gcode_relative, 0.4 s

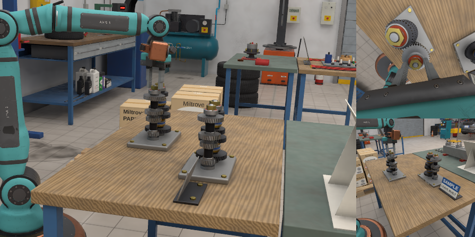R 509 219 233, 0 0 -100, 94 -34 0, 41. Base. Camera 983 -1557 536, -20 95 -23, 97 22 5

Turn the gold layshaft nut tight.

G91 G1 X0.2 Y0.6 Z-0.2 A0.0 B0.3 C46.0 S41.2
